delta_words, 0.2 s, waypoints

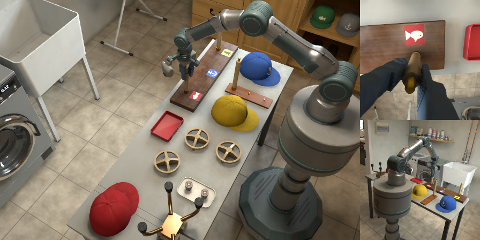R 19 1266 1244, 2 100 -1, -77 0 -64, 24. Base. Camera 1422, 0 80 61, 100 0 0

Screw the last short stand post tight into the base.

R left 3 down 1 away 5 tipaway 1 cw 28 close 24 B500500500
